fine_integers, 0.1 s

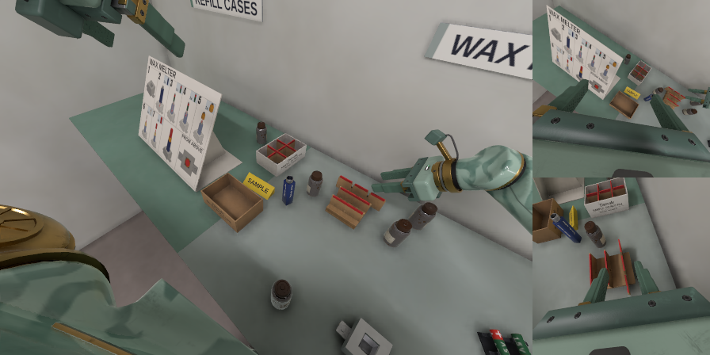R 608 -21 959, 16 71 -68, 98 -21 1, 46. L 338 370 1280, 69 17 -70, 22 -98 -2, 110. Base. Camera 139 42 1363, 59 36 -73, 52 -85 0
60812,-2085,95898,-19376,-15798,-8529,4600,33780,37023,127992,-27868,-2998,-11695,11000,0,0,0

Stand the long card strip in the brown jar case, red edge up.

61020,-1281,94165,-19397,-15794,-8461,3894,33787,37031,127984,-27866,-2998,-11699,11000,13,19,4
